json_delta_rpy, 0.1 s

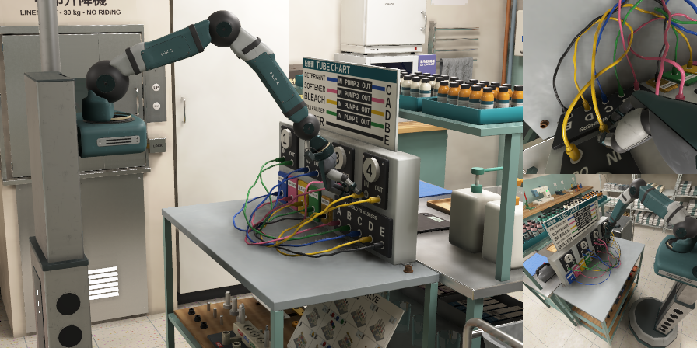R 697 -241 179, 60 -66 -45, 7 61 -79, 3, tips 16 35 124, 16 60 126, 7 45 62. Camera -392 -2022 707, 40 89 -22, 91 -41 0

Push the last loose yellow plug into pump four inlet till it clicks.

{"arm": {"grip": 0.00, "thumb": {"thumb_x": 0.4, "thumb_y": 1.1, "thumb_z": -0.5}, "index": {"index_x": 0.2, "index_y": -0.9, "index_z": -0.9}}}
